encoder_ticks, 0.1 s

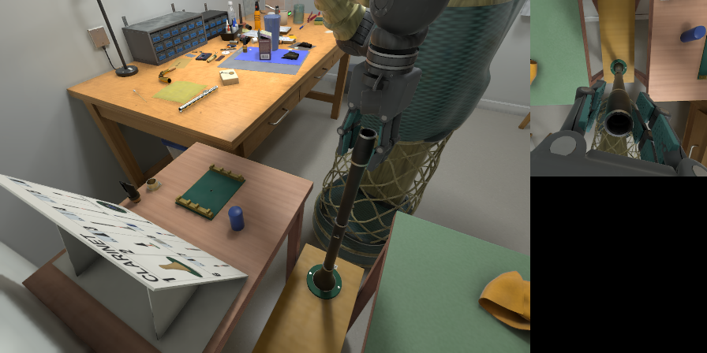R joints 131 9 65 94 131 74 71, 662 163 1083, 0 0 -100, -2 -100 0, 50. Torso joints 547. Base. Camera 1033 312 1369, -47 -54 -69, -73 68 -4
3536,2146,2787,3112,3536,2892,2856,50,547,0,0,2048

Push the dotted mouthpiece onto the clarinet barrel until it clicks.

3543,2148,2793,3104,3543,2905,2851,50,548,0,0,2048
